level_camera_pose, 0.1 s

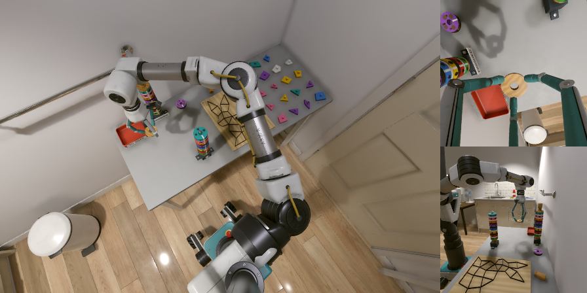R -300 810 386, 0 100 0, -26 0 -97, 45, tips 0 -27 198, 25 15 199, -26 15 199. Camera 1721, 0 93 36, 100 0 0
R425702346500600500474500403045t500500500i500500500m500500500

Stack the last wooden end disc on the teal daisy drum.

R434686344500600500474500403030t500512497i481490494m519490494
